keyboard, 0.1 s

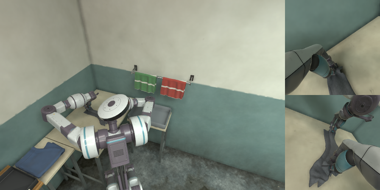R -420 1241 1268, 0 100 -1, -60 1 80, 0, tips 21 46 154, 31 63 155, 6 60 153. L -636 1240 1421, 0 100 0, 92 0 -38, 0, tips 21 -47 154, 31 -64 155, 6 -61 154. Base. Camera 2093, 0 59 80, 100 -1 0

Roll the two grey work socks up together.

R> a2 f5 s6 L> a2 f5 s4
